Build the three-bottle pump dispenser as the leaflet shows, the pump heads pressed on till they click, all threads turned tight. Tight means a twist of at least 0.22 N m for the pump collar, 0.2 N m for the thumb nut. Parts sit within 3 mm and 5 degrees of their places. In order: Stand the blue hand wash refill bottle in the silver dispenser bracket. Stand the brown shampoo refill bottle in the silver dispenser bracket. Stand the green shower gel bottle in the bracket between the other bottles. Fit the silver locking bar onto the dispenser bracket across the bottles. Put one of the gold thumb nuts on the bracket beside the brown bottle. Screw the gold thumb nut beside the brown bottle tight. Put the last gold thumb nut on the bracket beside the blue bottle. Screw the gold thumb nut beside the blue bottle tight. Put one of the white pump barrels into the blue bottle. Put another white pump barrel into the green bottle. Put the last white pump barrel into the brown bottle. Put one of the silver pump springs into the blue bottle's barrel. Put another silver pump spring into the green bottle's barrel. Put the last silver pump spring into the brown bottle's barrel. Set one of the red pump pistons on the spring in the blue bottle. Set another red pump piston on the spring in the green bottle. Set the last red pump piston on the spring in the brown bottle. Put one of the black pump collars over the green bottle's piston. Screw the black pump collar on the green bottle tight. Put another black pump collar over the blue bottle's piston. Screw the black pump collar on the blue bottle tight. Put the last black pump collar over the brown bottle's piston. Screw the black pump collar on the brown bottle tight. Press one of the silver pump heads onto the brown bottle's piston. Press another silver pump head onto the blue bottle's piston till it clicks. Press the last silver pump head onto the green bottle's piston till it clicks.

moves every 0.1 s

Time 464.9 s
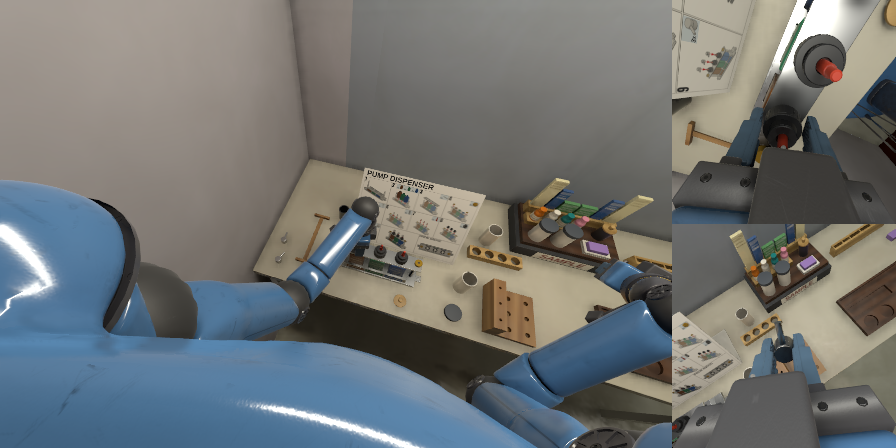C558 R651635302548571552573500432023e575650242 L521707353500600500506500400050e473646289 E518558

L500499500500442500500
L500499500500442500500
L500500500500442500500
L500500500500442500500
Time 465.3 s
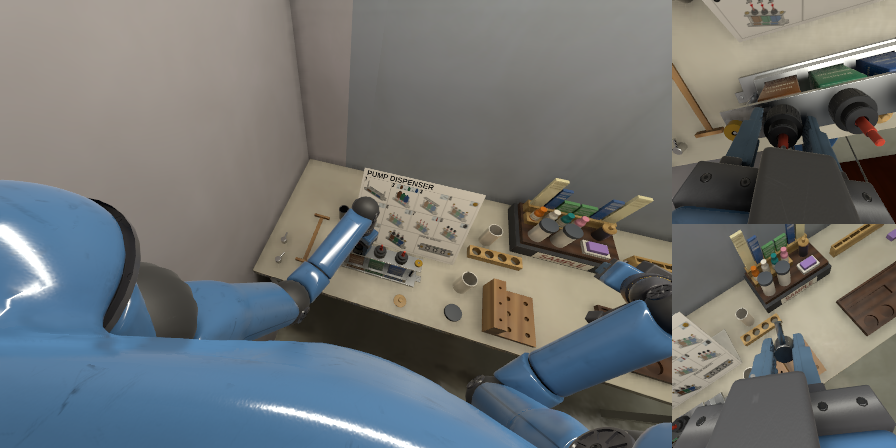C558 R651635302548571552573500432023e575650242 L521707354500600500581500442050e473646289 E518558

L500500500500441500500
L500500500500441499500
L499500500500442499500
L499500499500442500500
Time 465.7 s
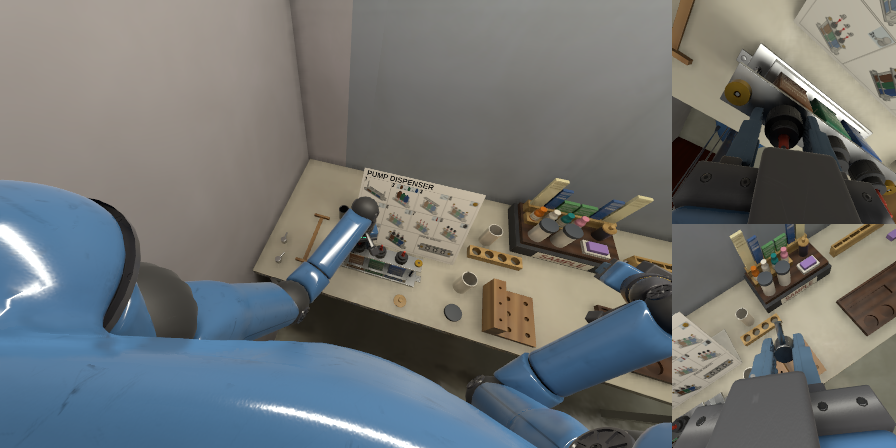C558 R651635302548571552573500432023e575650242 L521707354500600500596500526050e473647289 E518558

L500499499500442500500
L500499500500442500500
L500500500500442499500
L500500500500441499500
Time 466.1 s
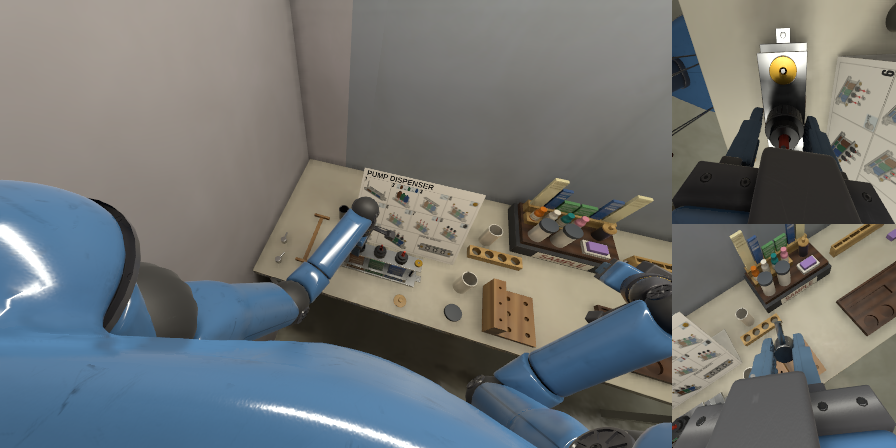C558 R651635302548571552573500432023e575650242 L521707353500600500541500591050e473647289 E518558

L500500500500441500500
L500499500500446500486
L500500500500464500500
L500500500500483500500
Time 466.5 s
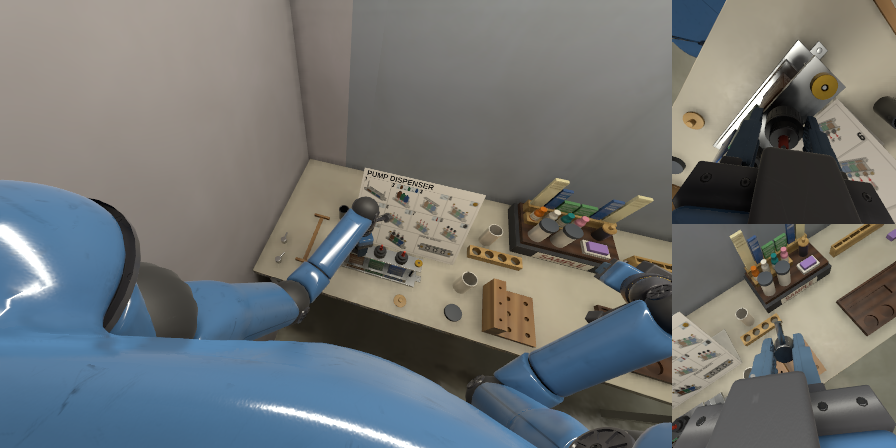C558 R651635302548571552573500432023e575650242 L521707353500600500478500598050e473646289 E518558

hold
hold
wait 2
L499500499500500500492
hold
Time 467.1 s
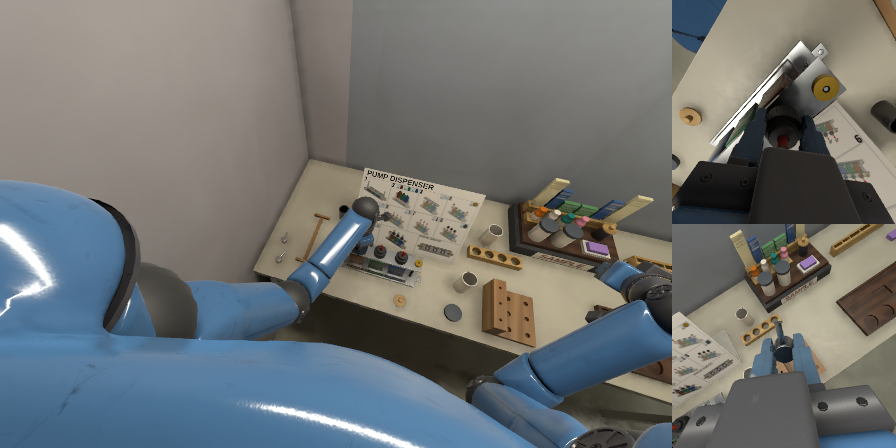C558 R651635302548571552573500432023e575650242 L521707353500600501474500596041e473647289 E518558

hold
L500500500
L500500500499504500500
L500500500500523500500
